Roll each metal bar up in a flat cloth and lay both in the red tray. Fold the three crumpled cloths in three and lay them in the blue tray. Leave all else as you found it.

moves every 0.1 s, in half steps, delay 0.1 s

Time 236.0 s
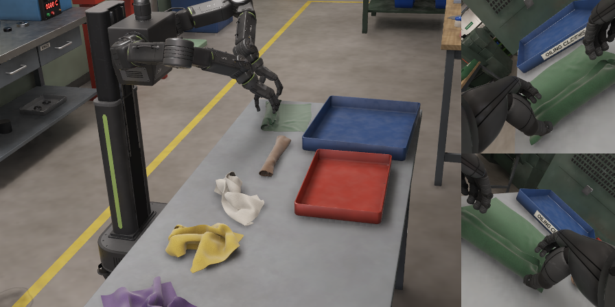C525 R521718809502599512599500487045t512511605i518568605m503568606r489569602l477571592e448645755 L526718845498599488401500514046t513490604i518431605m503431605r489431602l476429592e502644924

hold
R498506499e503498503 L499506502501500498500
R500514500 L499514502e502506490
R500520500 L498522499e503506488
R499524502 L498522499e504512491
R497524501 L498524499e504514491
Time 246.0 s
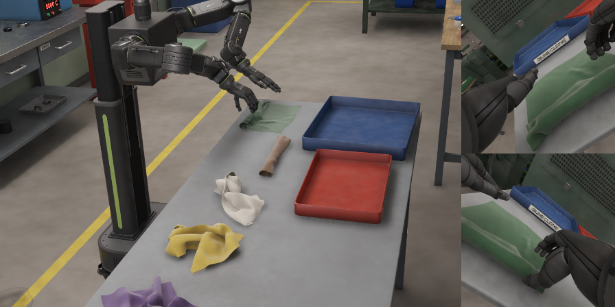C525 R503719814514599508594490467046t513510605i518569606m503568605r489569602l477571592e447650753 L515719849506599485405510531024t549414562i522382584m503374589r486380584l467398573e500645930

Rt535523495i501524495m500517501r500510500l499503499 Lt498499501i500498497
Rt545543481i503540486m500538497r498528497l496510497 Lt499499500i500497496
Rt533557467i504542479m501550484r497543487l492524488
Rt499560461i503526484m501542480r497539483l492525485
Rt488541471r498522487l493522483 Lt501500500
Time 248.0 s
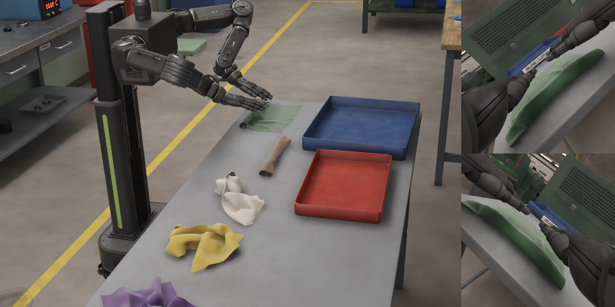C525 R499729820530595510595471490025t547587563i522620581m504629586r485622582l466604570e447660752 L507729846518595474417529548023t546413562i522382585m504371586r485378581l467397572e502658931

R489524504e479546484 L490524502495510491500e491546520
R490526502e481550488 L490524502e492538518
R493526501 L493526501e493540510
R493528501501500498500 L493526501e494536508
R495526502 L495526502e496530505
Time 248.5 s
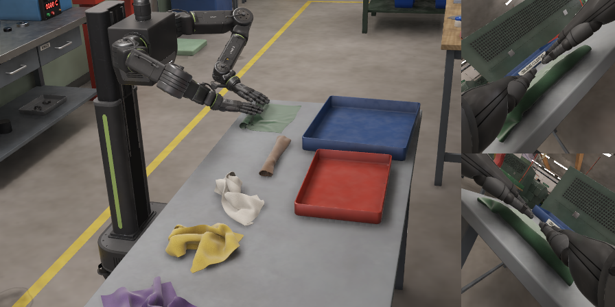C525 R497734820534593512594466498025t547587563i522620581m504629586r485622582l466604570e444668750 L505734846521593470422535552023t546413562i522382585m504371586r485378581l467397572e500667935

R495522502 L495524502e497522501
R495516502 L495518502
R493512501e492522499 L493512501
R492508503e489522495 L492508503
R490504502e486520492 L489506504i501499498
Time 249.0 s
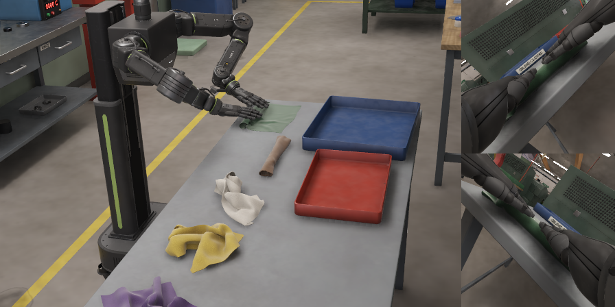C525 R496739821535593512594465498025t547587563i522620581m504629586r485622582l466604570e443671750 L504738846522593470422535552025t546413562i522380582m504371586r485378581l467397572e499671935

R490500502e490512493 L488504503
R488500503e493510497 L485502504i501499499e494516508
R485498504 L484502506e493518512
R484498506 L482502505i502500499e492520514
R482500505 L482500505i501500499
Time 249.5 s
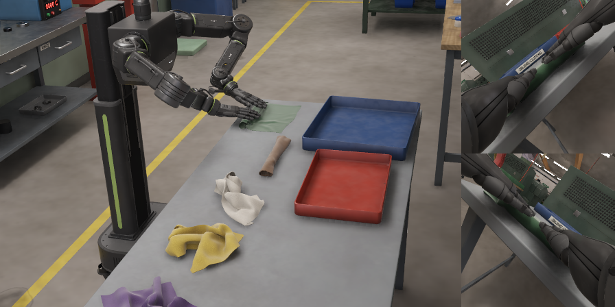C525 R494739821535593512594465498025t547587563i522621581m504629586r485622581l466605570e441675749 L502739847522593470422535552026t546413562i522378579m504371586r485378581l467397571e499673936

R482500507 L481500505i501501500
R480500506r501499501 L480500506i501502500
R479498508r501498501e491516496 L477500508i500501499
R477498508e485520494 L477498508
R477498508e483522495 L477496508i499501501m499501500e496512509
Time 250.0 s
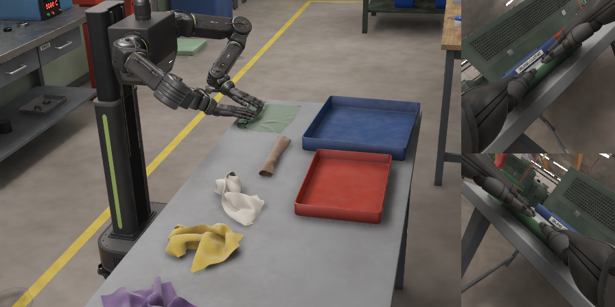C525 R491739822535593512594465497025t547587563i522621580m504629586r485622581l466605570e441676749 L499739848522593470422535552026t546412562i524379579m504370585r485378581l466396571e498676938

R482498505 L482498505i499501503l500501501
R490498502i500498502r500499501 Li499502504m499501500
Ll500502502
Lr500500501
Ri500498503r499499502
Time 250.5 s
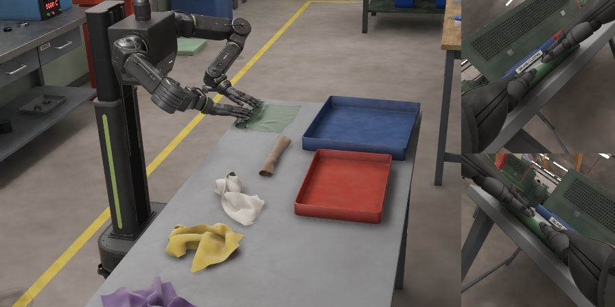C525 R488738823535593512594465498025t547587563i522621580m504629586r486621582l466605570e438679749 L496738849522593470422535552025t546412562i523378580m503372585r485378581l466396571e497677939

hold
Ll501501501
Rr499499502 Li500502503
Ri500497503
Lr501502502
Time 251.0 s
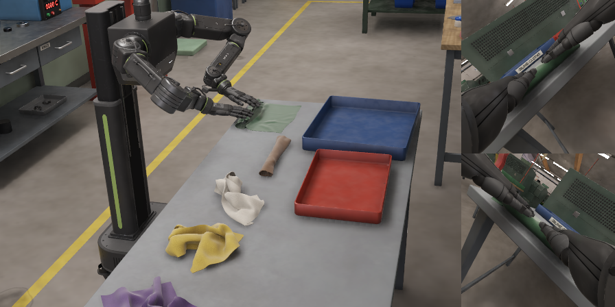C525 R488738823535593512593465498025t547587563i522621581m504629586r485622581l466605570e438679748 L496738849522593470422535552025t546412562i523378580m503372585r485377581l466397572e497678939

Li500503504
Rr500498502
Li499503503r500501501l501500501
Rr500497503 Li499504504
R497502501
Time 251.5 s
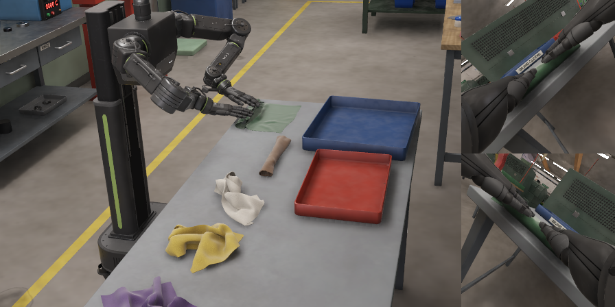C525 R488738823536593512593464498025t547587563i522621581m504629586r485622581l466605570e438679748 L496738849522593470422536552025t546412562i523378580m503372585r486379582l466397572e497678939

Ri500497503
Rr500498502 Lr500499499l501500500
Ri501497504 Li499503502
Li499507506
Li499504502
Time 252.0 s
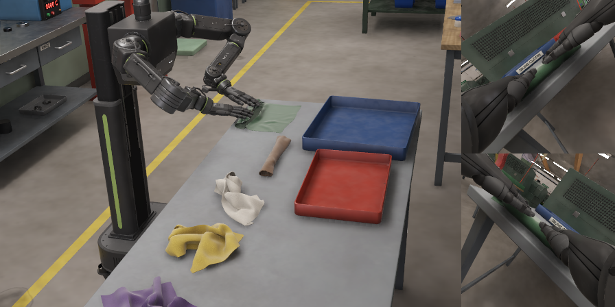C525 R488738823535593512594465497025t547587563i522621581m504629586r485621583l466605570e438679748 L496738849522593469422536552025t546412562i522379581m503372585r486378582l467397572e497678939

hold
Rr500500501 Li500502499
hold
Ri500497503r501500500 Li500501501l500501500
Rr501500500 Li500500501
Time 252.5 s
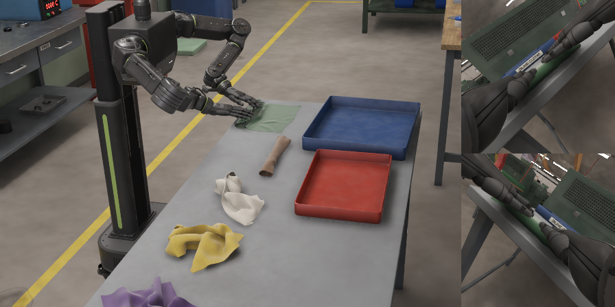C525 R488738823536593512593465497025t547587563i523621581m504629586r485622581l466605570e438679748 L496738849522593470422535552024t546412562i522380580m503372585r486378581l467396571e497678939

hold
Ri499497503r500499501 Li501501502r499501501
Li501502504l500501501
Li500503504
Li500503504
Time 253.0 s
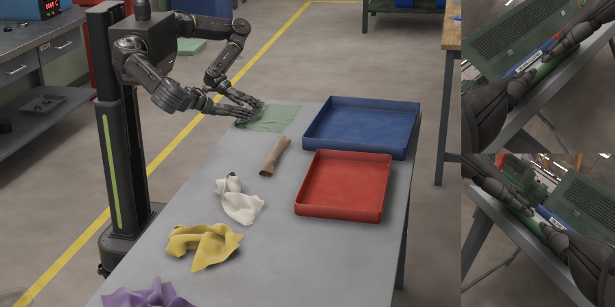C525 R488738823535593512594465497025t547587563i523620582m504629586r486622582l466605570e438679748 L496738849522593470422535552025t546412562i523379580m503372585r485378582l467397571e497678939

Ll500501502
R497502501
R497504501i500498502 L497504501i500503504l501500501
R497506501 Ll501500500
Rr500499500 L498506499
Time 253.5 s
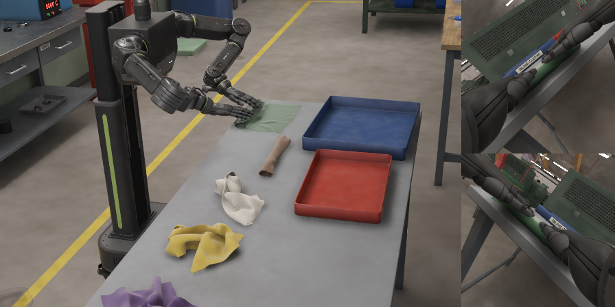C525 R488738823535593512594465497025t547587563i522620581m504629586r485621582l466605570e438679749 L496738849522593470422535552024t546412562i523379581m503372585r485378582l466397572e497678939

R500506500 L500506500r501500500
R503506499 L503506499
Ri500497504 L503506499
R505506498r499499502 L505506498
R508506497i500496505 L505508498i499505505
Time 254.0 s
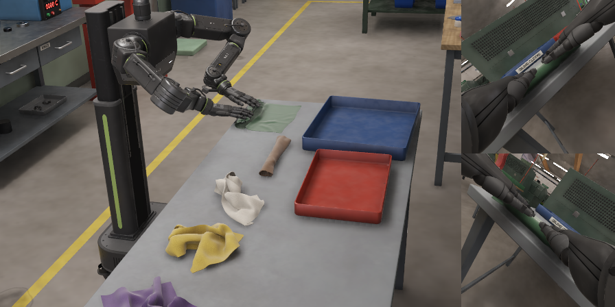C525 R488739823536593512593464497026t547587563i522621580m504629586r485621582l466605570e438679749 L496738849522593469422536552025t546412562i523379581m503372585r485378581l466397571e497678939

R510506498l500498501 L508508497
R511506496i500495505r500499502l500499501 L510508498
R510506498 L510506498i499505505
R511506496i499495505l500499501 L512506497
R513506495 L513506495i498505505
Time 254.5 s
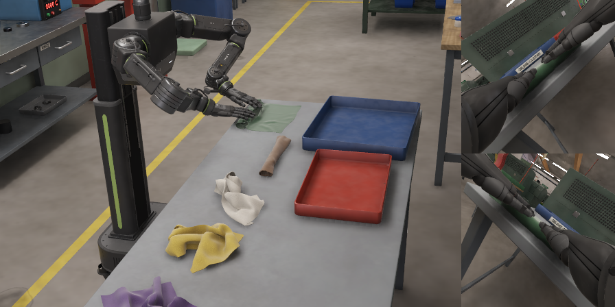C525 R490739823536592512593464498025t547587563i523620581m503629586r485624580l466604570e438679749 L498739849522593469422536552024t546412562i523379581m503372585r486378581l467397572e497678939

R516506494 L516506494r499501501l500499500
R518508495r500496504 L518506495
R518506495 L518506495i499504505
R518506495 L518504495l499500500
R520504494i500498503 L519504495l500501501
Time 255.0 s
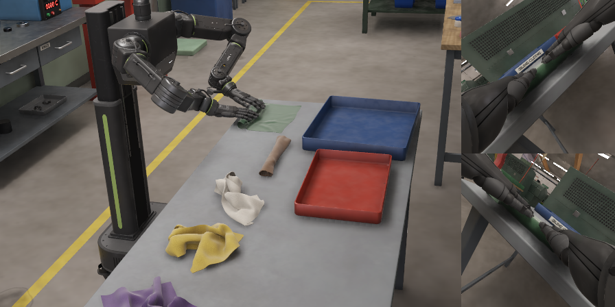C525 R493739822536593512593464498024t547587563i522619582m503629586r485621583l467603572e439679749 L501740847522593470422536552024t546412562i521381583m503372585r485379582l467396571e497677938

R523504492 L522504494i500502503l499500500e505490493
R523504492i500499502e509488504 L525504493e505490493
R524504491 L525504493i501502502l500501500e505490493
R526504491r500501499 L526504491r500499500e504494495
R528502490 L527504492500500500500e504494495
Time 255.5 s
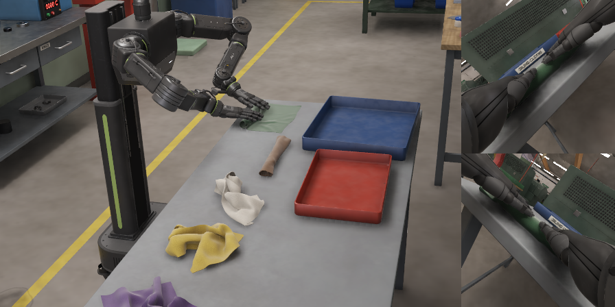C525 R498740820536593513593465498025t547587562i522620582m503629586r485620583l467603572e440677749 L506740846522593470422535552024t547412562i522381583m503372585r485379582l466396571e498676938

R531504489i500499501 L531504489i501500500e506492492
R531504489t498500502r500501499 L533504490i500497497
R524504491i500501499 L525502493
Ri500502498l500501500 Lt499501503l500500501
R505502498i500502498 Lt499502504i500499499
